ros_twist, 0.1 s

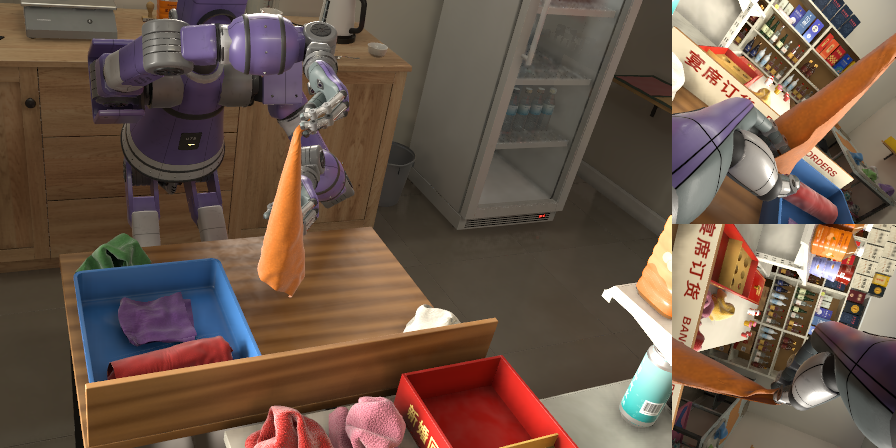R 599 64 426, 53 -76 -37, 82 57 0, 0, tips 14 43 124, 21 51 126, 4 48 125, -13 47 122. L 538 56 199, 41 -88 -23, -91 -42 0, 21, tips 15 -29 125, 21 -65 125, 4 -65 126, -12 -65 122. Base. Camera 1634 -404 927, -75 41 -52, 39 91 16

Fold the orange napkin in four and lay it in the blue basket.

right_twist: {linear: {x: 0.000, y: 0.000, z: 0.000}, angular: {x: 0.00, y: 0.00, z: 0.00}}
right_gripper: {position: 0.000}
right_thumb: {thumb_x: 0.000, thumb_y: 0.000, thumb_z: 0.000}
right_index: {index_x: 0.000, index_y: 0.000, index_z: 0.000}
right_middle: {middle_x: 0.000, middle_y: 0.000, middle_z: 0.000}
right_ring: {ring_x: 0.000, ring_y: 0.000, ring_z: 0.000}
left_twist: {linear: {x: 0.000, y: 0.000, z: 0.000}, angular: {x: 0.00, y: 0.00, z: 0.00}}
left_gripper: {position: 0.013}
left_thumb: {thumb_x: 0.000, thumb_y: -0.017, thumb_z: 0.001}
left_index: {index_x: 0.000, index_y: 0.020, index_z: 0.000}
left_middle: {middle_x: 0.000, middle_y: 0.023, middle_z: 0.000}
left_ring: {ring_x: 0.000, ring_y: 0.024, ring_z: 0.000}
cmd_vel: {linear: {x: 0.000, y: 0.000}, angular: {z: 0.00}}
